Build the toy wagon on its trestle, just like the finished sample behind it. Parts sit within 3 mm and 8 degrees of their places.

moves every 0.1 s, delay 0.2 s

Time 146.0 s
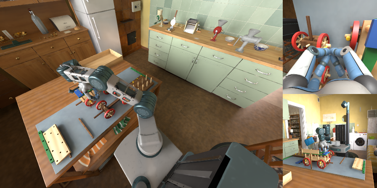C551 R410647361526594477499524597004t500489659i511500659m500512659r488500659e449581342

R504504496
R505501495i491500496m500492496
R504500497
R501498499
R500493500t500504497i493500496m500493496r507500496
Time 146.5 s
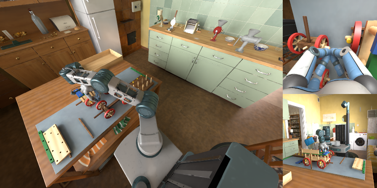C551 R411650359525594477499524597002t500489658i511500659m500511659r489500659e450584341

R503487498t500499498i499500497m500499497r501500497
R505484496t500493499i506500498m500506499r494500499
Rt500490500i510500499m500509499r491500499
R500497499r492500500
Rt500496500
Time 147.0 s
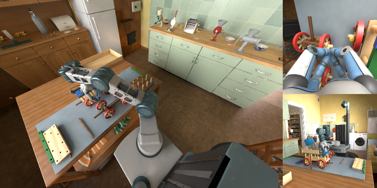C551 R413645358525594477499524597009t500485657i514500657m500514657r486500657e452579341

Ri502500500
R501499500t500497500i504500500m500504500r496500500
R510495509502500500500t500496500i504500500m500505500r496500500
R522490521505499499500m500504500
R534488533507499499500
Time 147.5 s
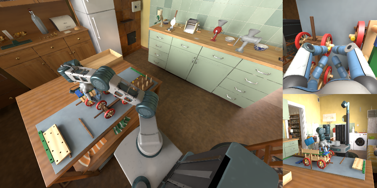C551 R414644360526594478499523597026t500477657i523500657m500522657r477500657e453577341

R540489539508499498500
R543492542508499498500
R544494542507498499500
R544497543507498499500
R545499543506498500500
